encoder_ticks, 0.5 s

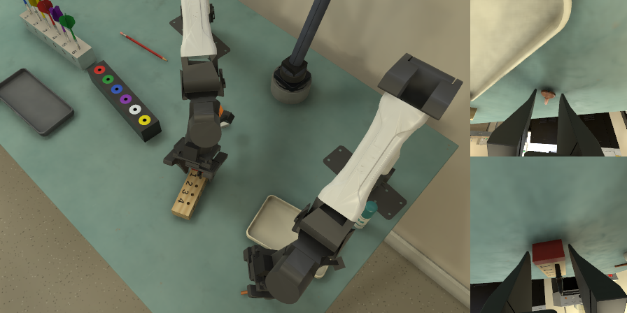R joints 55 23 104 24 104 22, 334 44 16, 47 25 -85, -48 88 0, 58. L joints -11 2 131 21 70 -43, 390 331 15, 48 -26 -84, 58 81 9, 36. Camera 559 419 861, -32 -37 -87, -75 66 0
2669,2312,3230,2317,3227,2302,58,1928,2066,3537,2284,2846,1559,36

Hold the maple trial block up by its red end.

2669,2317,3227,2317,3227,2302,39,1928,2067,3537,2290,2836,1561,28
